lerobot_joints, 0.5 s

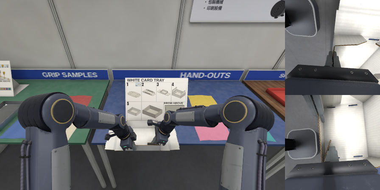R joints -1 47 9 95 -7 38 -78, 499 -62 831, 0 38 -93, 100 0 0, 0. L joints -14 45 -4 101 6 34 96, 470 46 834, 0 -34 -94, 100 0 0, 2. Torso joints 483. Base. Camera 60 0 1511, 80 0 -61, 0 -100 0
{"right_j1.pos": -0.9, "right_j2.pos": 47.3, "right_j3.pos": 8.5, "right_j4.pos": 94.9, "right_j5.pos": -6.8, "right_j6.pos": 37.8, "right_j7.pos": -77.8, "right_grip.pos": 0, "left_j1.pos": -14.0, "left_j2.pos": 44.9, "left_j3.pos": -4.4, "left_j4.pos": 100.8, "left_j5.pos": 5.6, "left_j6.pos": 34.4, "left_j7.pos": 96.2, "left_grip.pos": 2, "t1.pos": 483.2, "forward.pos": 0.0, "left.pos": 0.0, "turn_left.pos": 0.0}

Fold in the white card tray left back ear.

{"right_j1.pos": -1.4, "right_j2.pos": 46.9, "right_j3.pos": 8.5, "right_j4.pos": 96.0, "right_j5.pos": -6.8, "right_j6.pos": 37.1, "right_j7.pos": -77.2, "right_grip.pos": 0, "left_j1.pos": -14.0, "left_j2.pos": 44.9, "left_j3.pos": -4.4, "left_j4.pos": 100.7, "left_j5.pos": 5.6, "left_j6.pos": 34.6, "left_j7.pos": 96.2, "left_grip.pos": 0, "t1.pos": 483.2, "forward.pos": -0.1, "left.pos": 0.0, "turn_left.pos": 0.0}
